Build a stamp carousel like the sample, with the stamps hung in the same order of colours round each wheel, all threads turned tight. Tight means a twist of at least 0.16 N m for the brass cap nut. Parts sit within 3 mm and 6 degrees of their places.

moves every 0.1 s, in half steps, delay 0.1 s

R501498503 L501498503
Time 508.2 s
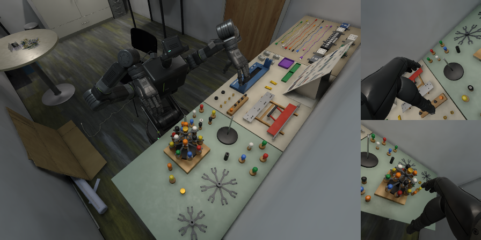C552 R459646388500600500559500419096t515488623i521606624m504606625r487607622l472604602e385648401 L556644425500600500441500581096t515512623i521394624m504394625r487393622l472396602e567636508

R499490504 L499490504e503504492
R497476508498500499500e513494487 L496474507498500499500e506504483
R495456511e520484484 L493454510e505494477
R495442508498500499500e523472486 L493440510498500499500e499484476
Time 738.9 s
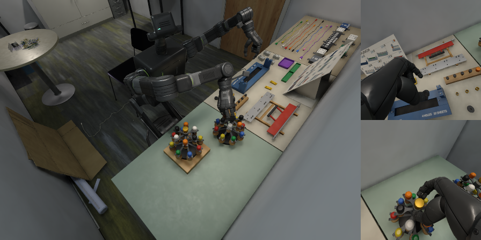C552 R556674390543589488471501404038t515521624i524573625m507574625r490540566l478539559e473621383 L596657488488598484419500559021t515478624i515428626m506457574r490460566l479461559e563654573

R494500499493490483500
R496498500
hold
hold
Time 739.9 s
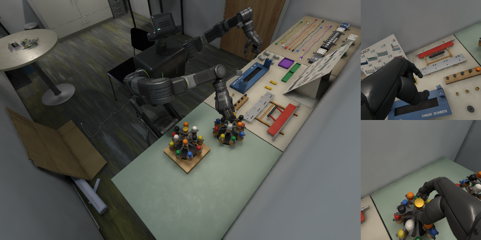C552 R555674390550585488476500403029t515524624i524568625m507569625r490540566l478539559e470621381 L596657488488598484419500559021t515478624i515428626m506457574r490460566l479461559e563654573

Ri500495500m500495500
Rt500503500i500494500m499500500
Rt500503501i500499500m500501500
Rt500503501
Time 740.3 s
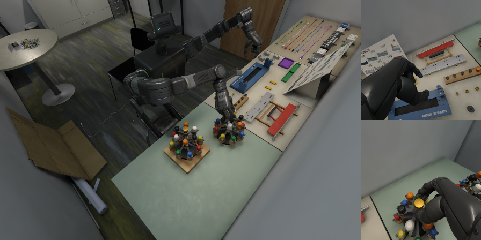C552 R555674389550585488476500403024t515527624i524564626m506567625r490540566l478539559e470621381 L596657488488598484419500559021t515478624i515428626m506457574r490460566l479461559e563654573

Rt500504500
Rt500508497i499492498m500495498r500500499l501500499
Rt501515495i498488497m499491497r500500497l501500497
Rt502522492i497484495m499487495
R496500500t502522492r500500497
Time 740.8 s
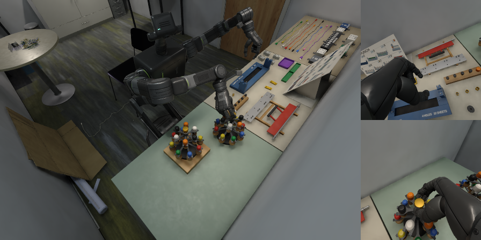C552 R555674389550586488476500403020t515530624i524563626m506566625r490540563l479539557e470621381 L596657488488598484419500559021t515478624i515428626m506457574r490460566l479461559e563654573

R495502502498502499500t502524492i498485495r500500497l501500498
R496502503498516499500t503526490i498484494m500488495l501501498
R498502504500532500500t503529488i497482494m500486495r500500497l500500498
R498502504502542501500t503531487i496482493m500485494r500500497l500500498
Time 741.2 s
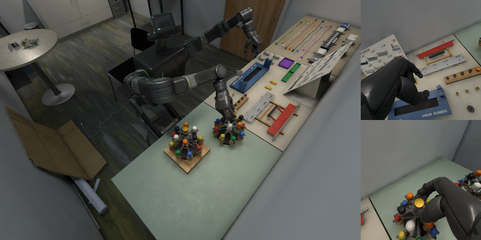C552 R555674390549585481463500407018t515530624i525562626m507565625r490540560l479540555e473622384 L596657488488598484419500559021t515478624i515428626m506457574r490460566l479461559e563654573

R498502504500542500500l500500498
R496502503500530500500i496481493m499485494r500501497l500501498
Rt502523491i497486495m499489495r500501499
R496498500t501508498i499495499m499496499r500500501l500500501
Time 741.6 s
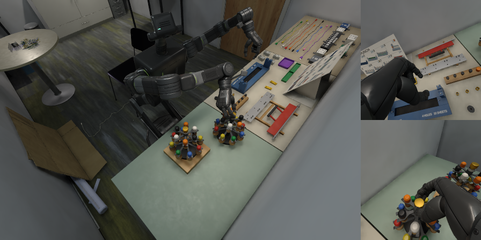C552 R555674390545585473448500414018t515530624i525562626m507565625r490541558l479540552e479622388 L596657488488598484419500558021t515478624i515428626m506457574r490460566l479461559e563654573

R496496500t500499500i500501500m500501500
Rt500499500i500502500
Rt500499500i500502500m501502500
Rt500499500i499502500m500502500
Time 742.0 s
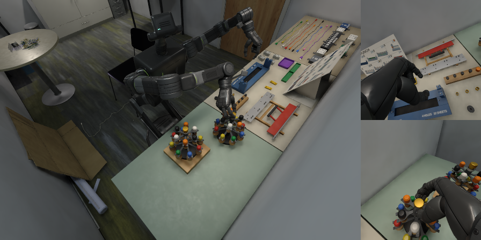C552 R555674390545585473448500414024t515528624i526565626m507568625r490540559l478540554e479622389 L596657488488598484419500559021t515478624i515428626m506457574r490460566l479461559e563654573

Rt500495500i500507500m500506500r500500501l500499501
Rt500491500i499510499m500508500r500500502l501499502
Rt500493500i499508499m500505500l500499504
Rr500500502
R498498499i499500500m499499500r500500502l500501503
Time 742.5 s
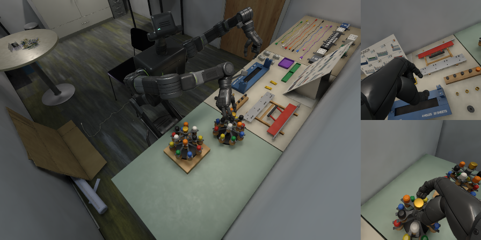C552 R555674390545585473448500414039t515520624i524574625m507575625r490540561l479539556e479622389 L596657488488598484419500559021t515478624i515428626m506457574r490460566l479461559e563654573

Rr500500502l501500502
Rr500500502
Rr500500502
Rr500500502l500500501
hold
R496496498501498503500r500500501
R498496499502494508500
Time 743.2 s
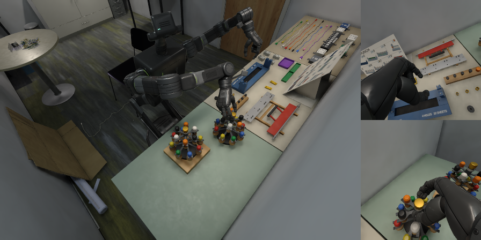C552 R555674390545585473448500414039t515520624i524574625m506574625r490540565l479539560e479622389 L596657488488598484419500559021t515478624i515428626m506457574r490460566l479461559e563654573

R499496497508490515500
R501496498510486524500
R502496496512484529500
R501496498513482530500
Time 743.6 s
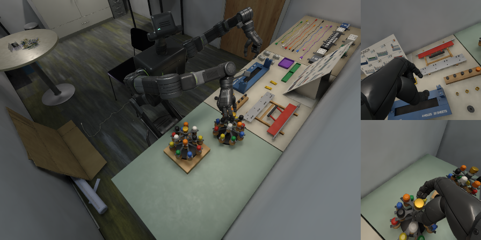C552 R555674389536591480455499411039t515520624i524574625m506574625r490540565l479539560e480622389 L596657488488598484419500559021t515478624i515428626m506457574r490460566l479461559e563654573

R501496498513482530500
R501496498512482532500
R504496497512482532500
R504496497513482530500e524518515
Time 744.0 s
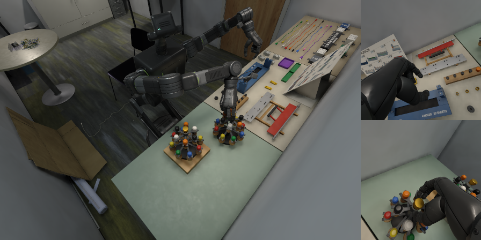C552 R556674389515599493468498405039t515520624i524574625m506574625r490540565l479539560e482624391 L596657488488598484419500559021t515478624i515428626m506457574r490460566l479461559e563654573

R501498498511484526500
R499500497507488520500
R498498499505492512500
hold
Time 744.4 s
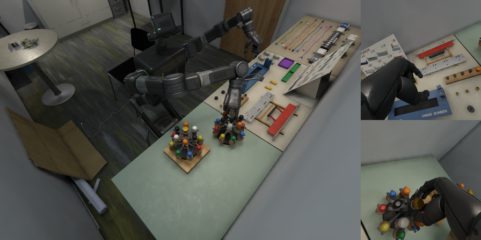C552 R556674389501600500475500403039t515520624i524574625m506574625r490540565l479539560e485626393 L596657488488598484419500558021t515478624i515428626m506457574r490460566l479461559e563654573

hold
hold
R498498499500458500500t500502500i500498500m500498500
R498498499500416500500t500503500i500499500m500499500e446494441
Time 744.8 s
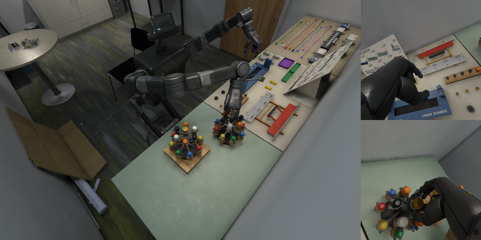C552 R556674390500600500484500401038t515520624i524573625m506573625r490540565l479539560e484626392 L596657488488598484419500559021t515478624i515428626m506457574r490460566l479461559e563654573

R494496499500388500500t500507499i500497499m500497499r500501499l500501498
R494498499500384500500t500503500i500496500m500496500r500500501l500501500
R496498500500384500500t500503500
R497498501501398498500t500502501i500497501m500497501l500500501
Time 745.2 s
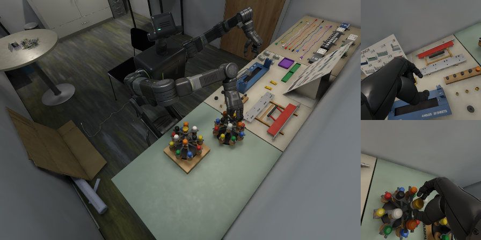C552 R556674389499600500548500412030t515525624i524570625m506570625r490540565l479540559e469626377 L596657488488598484419500559021t515478624i515428626m506457574r490460566l479461559e564654572

R497498501501468498500i500496500m500496500
R497498501501544498500t500503500i500495500m500496500
R501498503500596500500i500498500m500498500
R499498502500610500500t500505499i500498500m500499500r500500499l501500499
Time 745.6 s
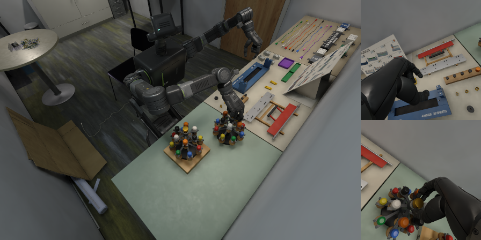C552 R556674389500600501556501417024t515527624i524566625m506566625r490540566l478539560e471626379 L596657488488598484419500559021t515478624i515428626m506457574r490460566l479461559e563654573

R497498501498612499500t500508498i499497499m500497499r500500497l501500498
R496498498498610499500t501511497i499495498m500495498l501500497
R496498498500610500500t501509498r500500497
R496498500499596502500t501507498i500496499e566512584
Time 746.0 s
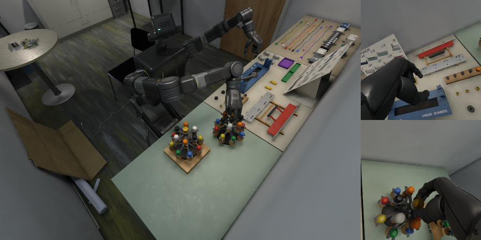C552 R556674389500600500486500401020t515529624i524564625m506566625r491540564l479540557e485627393 L596657488488598484419500558021t515478624i515428626m506457574r490460566l479461559e564654573

R496498500499530502500t500502500i500499500m500499500r500500501l500500501e524502531
R495496502500454500500t500499500i500501500m500501500
R494498499501404498500t500498500i500502500m500502500
R494498499501390498500t500498500i500502500m500503500
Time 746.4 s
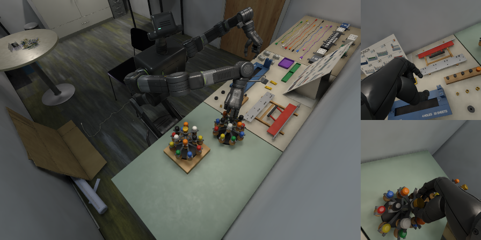C552 R556674389500600500487500401024t515528624i524566625m506567625r491540564l479540558e483625391 L596657488488598484419500559021t515478624i515428626m506457574r490460566l479461559e563654573

R496498500500390500500t500498500i500503500m500503500
R497496501500390500500t500499500i500498500m500497500r499501502l500500502e425514425
R497496501500390500500t500502500i500499500m500498500
R498498499501404498500t501507499i499497500m500496499r500501500l500500499
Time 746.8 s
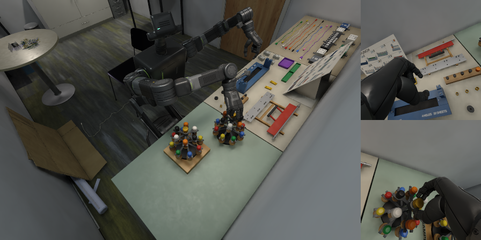C552 R556674390499600500557501418025t515526624i524566625m506567625r490540566l479540559e469627377 L596657488488598484419500558021t515478624i515428626m506457574r490460566l479461559e564655573

R498496499499470497500t501511498i499496499m500496498r500500497
R497498501501546498500t501511498i499495499
R499498502500596500500m500496499r500500497l501500497
R500498500500610500500i499494498r500500497
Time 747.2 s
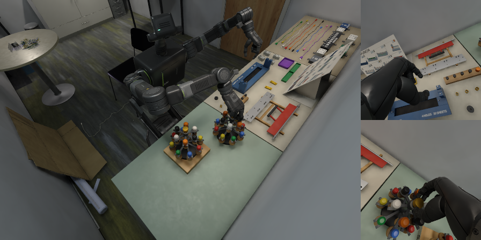C552 R555674389500600501556501417021t515530624i524566625m506565624r490540563l479540557e471626378 L596657488489598484419500559021t515478624i515428626m506457574r490460566l479461559e564655573

R500498500498610499500t502510497
R498498499498612499500i499495499r500500497l500500498
R498498499500610500500m500496499l500500498
R498498499500604500500e572514589
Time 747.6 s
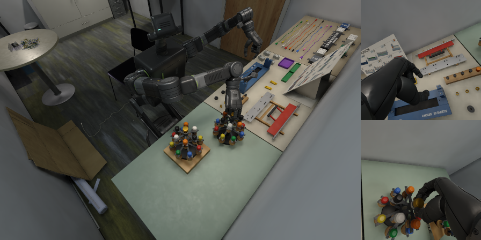C552 R556674389500600500487500401020t513530624i523565625m506565625r490540560l479540554e485627393 L596657488488598484419500559021t515478624i515428626m506457574r490460566l479461559e564654572

R496498500499570502500t504510498r500501497l500501498
hold
R496498500500506500500
Rt505510498m499494498r499501499l500501499
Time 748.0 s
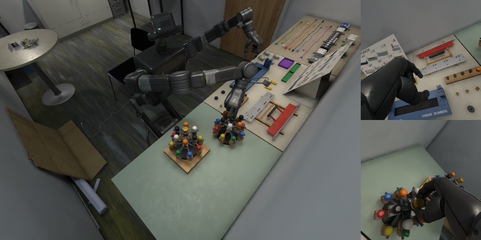C552 R556674389500600500449500414020t513530624i524565625m506566625r490541557l479541552e491628400 L596657488488598484419500559021t515478624i515428626m506457574r490460566l479461559e563654573

hold
Rt502505499i500498499m500497499r500501500
Rt499500500i500499500m501500500r501499500l500499501
Rt499499500i500501500m501501500
Rt500498500i500502500m500502500
Rt500498500i500503500m500503500
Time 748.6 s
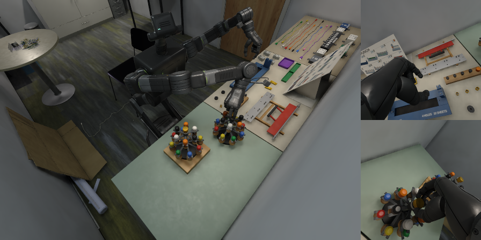C552 R556674389500600500449500414023t513528624i524566625m507567625r491541557l478540552e491628400 L596657488488598484419500559021t515478624i515428626m506457574r490460566l479461559e563654573

Rt500498500m500503500
Rm500501500
Rt501498500r500499502l501499502
R496498500499500497500t501494500i500505500m500504500r499501505l501498503
R496498500498496492500r499500505l501499505
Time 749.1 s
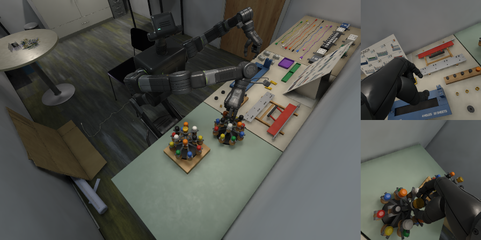C552 R556674389500600500449500414028t514526624i524568625m506569625r491540558l478540553e491628400 L596657488488598484419500559021t515478624i515428626m506457574r490460566l479461559e563654573

R493498501493492483500t501495500m500504500
R491498500490486476500i500502500r500500502l500500503
R490496501488484471500r500500502
R491496500488482468500r500500502l500500502
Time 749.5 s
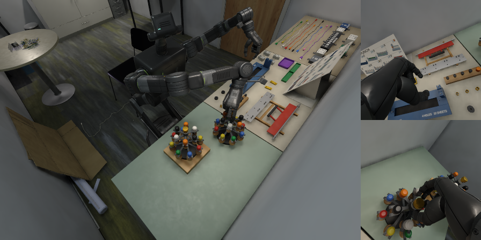C552 R556674389512599495455501411038t515520624i524573625m506574625r490540563l479539558e484625393 L596657488488598484419500559021t515478624i515428626m506457574r490460566l479461559e563654573

R492498502488482468500r500500502
R492500502488482468500r500500502
R492500502488482468500
R491500500488482468500
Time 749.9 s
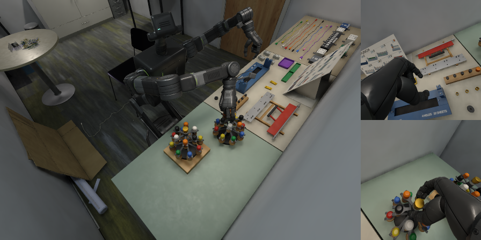C552 R556674389533594490466502406039t515520624i524574625m506574625r490540565l479539559e476622385 L596657488488598484419500559021t515478624i515428626m506457574r490460566l479461559e563654573

R491500500490484472500
R494500499493488480500
R496498500495494488500
hold
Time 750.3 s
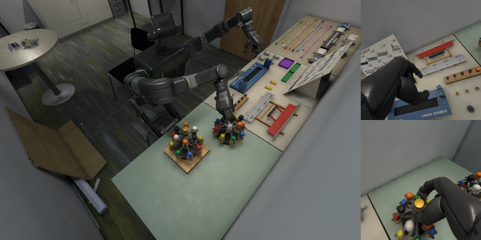C552 R555674389549586488475500403039t515520624i524574625m506574625r490540566l479539559e471622381 L596657488488598484419500559021t515478624i515428626m506457574r490460566l479461559e563654573

R497498501499500497500
hold
hold
R496496500
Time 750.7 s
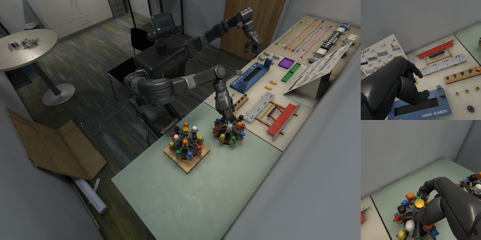C552 R555674389551585487476500403039t515520624i524574625m506574625r490540566l479539559e470622381 L596657488488598484419500558021t515478624i515428626m506457574r490460566l479461559e563654573

Rt500503500i500497500m500497500
Rt500505500i500495500m500495500
Rm500495500
Rt500504500i500495500m500495500
Rt500504500i500495500m500495500
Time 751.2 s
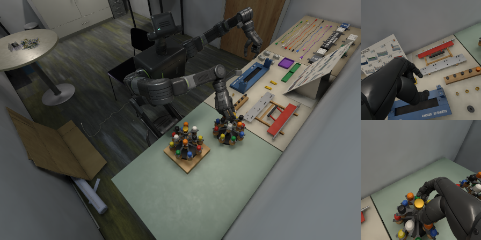C552 R555674389551585487476500403029t515524624i524569625m506569625r490540566l479539559e470622381 L596657488488598484419500559021t515478624i515428626m506457574r490460566l479461559e563654573

Rt500504500i500495500m500495500
Rt500504500i500495500m500495500
Rt500499500i500495500m500500499
Rt500501500i500499500m500498499
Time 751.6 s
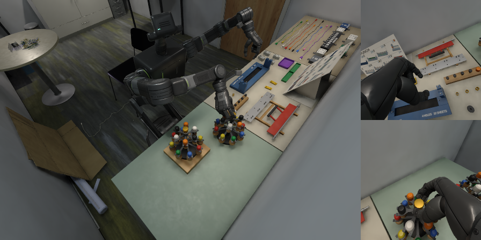C552 R555674389551585487476500403023t515526625i524563626m507566626r490540566l479539559e470622381 L596657488488598484419500559021t515478624i515428626m506457574r490460566l479461559e563654573

Rt501514496i499494498m499493497r500500499l500500499
Rt503526491i498489496m499487495r500500497l501500497
hold
Ri498489496m500487495r500500497
R496500500t503524492i498488496m500486495r500500497l501501497
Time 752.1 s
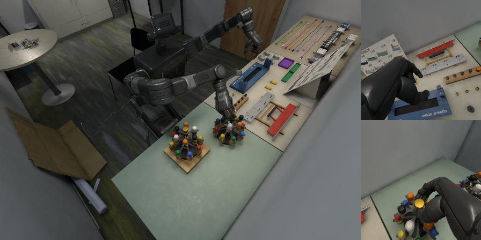C552 R555674389551585487476500403019t515529624i524562625m507565625r490540561l479539555e470622381 L596657488488598484419500559021t515478624i515428626m506457574r490460566l479461559e563654573

R496502500500502500500t503527490i497486495m499485494
R496504503500516500500m499485494r500500497e517494518
R498502504500532500500t503529489m499485494r500501497l500500498
R497502505500542500500t504532487i497484494m500483493l500500498
R497504505502542501500r500501497l500500498
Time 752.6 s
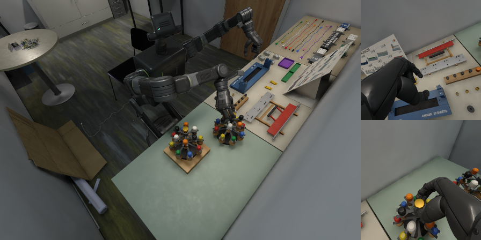C552 R555674389548585479460500408019t514530624i524562625m506565625r490541558l479540553e475621385 L596657488488598484419500559021t515478624i515428626m506457574r490460566l479461559e563654573

R496504503502530501500l500501498
R496502503t504524491i498488495m498486494l500501499
R495500502t502508498i499496499m499495498r500500501l500500501
R495498502500502500500t501499500i500501500m499500500
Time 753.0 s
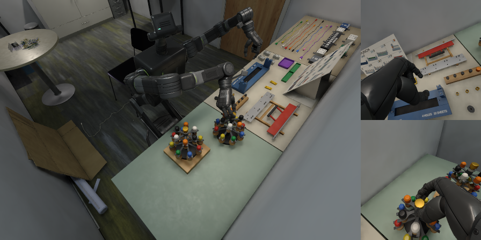C552 R556674389545585474449500414019t513530624i524563625m507566626r490541557l479541552e479622389 L596657488488598484419500559021t515478624i515428626m506457574r490460566l479461559e563654573

Rt501498500i500501500m500501500
Rt501498500i500502500m500501500
Rt500498500i500502500m500502500
Rt500495500i499506500m500505499r500500501l500500501
Rt501492500i499510499m500507499r500500503l501499502
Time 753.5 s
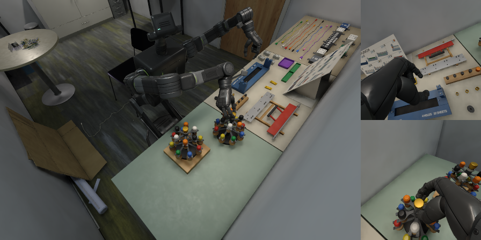C552 R555674390545585473449500414025t513526624i524566626m507568626r490541558l479540553e479622389 L596657488488598484419500559021t515478624i515428626m506457574r490460566l479461559e563654573

Rt501494501i500507500r500500504l501498503
Rm500502500r500499503l501498503
R496498498500496500500t501499500l500500502
R496498498500490500500t501500500r499500502l500500502
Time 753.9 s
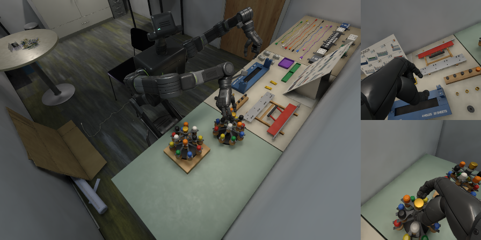C552 R555674390545585473449500414039t514520625i524574625m507574625r491541562l479538556e479622389 L596657488488598484419500559021t515478624i515428626m506457574r490460566l479461559e563654573

R496498498500482500500r499500503
R495498497500474500500r500500502l500500502
R495498497500468500500r500500502
R495498497500466500500r500500502
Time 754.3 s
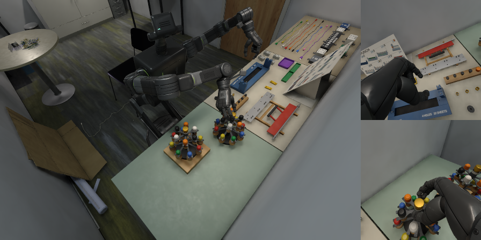C552 R555674389548585479460500408039t515520624i524574626m507574625r490540564l479538558e474621385 L596657488488598484419500559021t515478624i515428626m506457574r490460566l479461559e563654573

R496500498500466500500l500501501
R497500496501466498500
R496500498501470498500
R495498497500478500500
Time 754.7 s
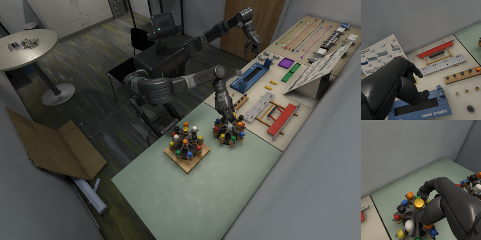C552 R555674389551585491482500402039t515520624i524574626m507574625r490540566l478539559e468621379 L596657488488598484419500559021t515478624i515428626m506457574r490460566l479461559e563654573

R496498498500486500500
hold
hold
hold
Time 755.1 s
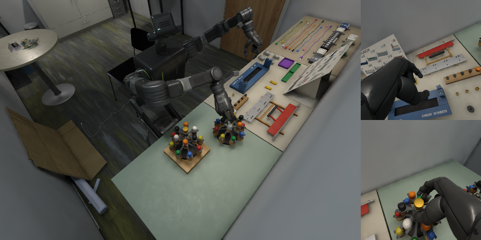C552 R555674389552585495490500400039t515520624i524574626m507574625r490540566l478539559e466622378 L596657488488598484419500559021t515478624i515428626m506457574r490460566l479461559e563654573

Rt500505500i500494500m499495500
R496498500
Rt500505500i500494500m500495500
Rt500504500i500494500m500495500
Rt500504500i500494500m500495500
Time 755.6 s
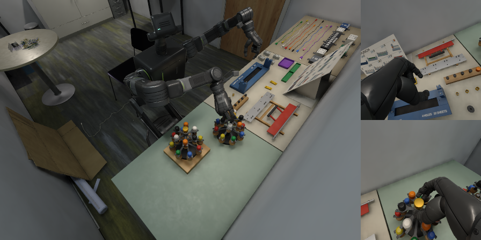C552 R555674389552585495490500400028t515525624i524568626m506568625r490540566l478539559e466622377 L596657488488598484419500559021t515478624i515428626m506457574r490460566l479461559e563654573

Rt500504500i500494500m500495500
Rt500505500i500499500m500500499
Rt500506498i499496498m500496498r500500499
Rt502519494i498490496m500491496r500500497l501500498
Rt503530488i497483494m499484494
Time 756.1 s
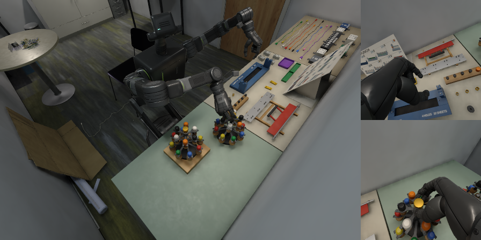C552 R555674389552585495490500400022t515528624i524564626m506566625r490540566l478539559e466622377 L596657488488598484419500559021t515478624i515428626m506457574r490460566l479461559e563654573

R497498501t504532487i497482494m499483493r500500497l501500497
R497502501r500500497
R497502501500506500500l501500498
R496502503500520500500r500500497l500500498
